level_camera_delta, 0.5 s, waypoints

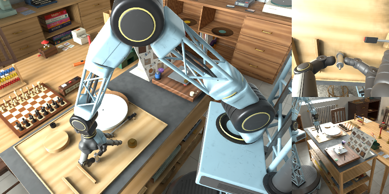R -239 850 520, 0 100 0, 63 0 77, 22, tips 0 -25 158, 30 125 157, 0 20 160, -30 123 158. Base. Camera 1709, -1 67 74, 100 1 0

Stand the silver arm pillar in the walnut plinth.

R500500500500500500479t500504498i500499501m500492498r500502498 B500500500
